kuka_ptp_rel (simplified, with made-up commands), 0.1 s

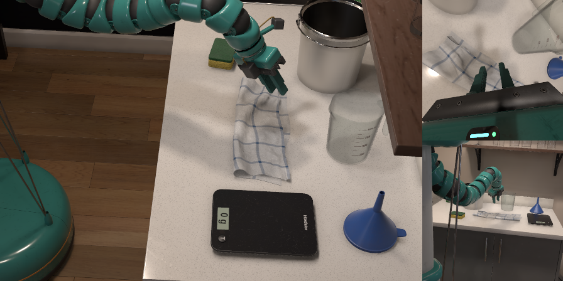R joints 89 19 -18 16 -10 -32 109, 448 -836 1026, 36 -36 -86, 2 -92 40, 28. Torso joints 762. Camera -555 -1633 2078, 51 51 -70, 73 -68 4

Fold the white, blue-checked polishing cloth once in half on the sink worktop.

PTP_REL {A1 0.48, A2 0.18, A3 0.44, A4 -0.10, A5 0.99, A6 0.25, A7 3.20}
